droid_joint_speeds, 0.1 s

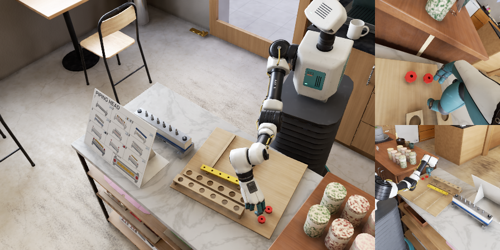R joints 62 -14 58 17 -88 -41, 674 -21 874, -1 0 -100, 59 81 -1, 44, tips 15 18 124, 24 76 125, 6 76 125, -10 40 66, -22 39 60. Torso joints 264. Base. Camera 1431 194 2160, -57 -38 -73, -50 86 -6

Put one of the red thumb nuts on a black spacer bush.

[0.38, -0.08, -0.97, 0.14, 0.51, -0.33, 0.54, 0.000, 0.000, 0.000, 0.000, 0.000, 0.000, 0.000, 0.000, 0.000, 0.000, 0.000, 0.000, 0.000, 0.000, 0.000, 0.000, 0.000, 0.000, 0.00]
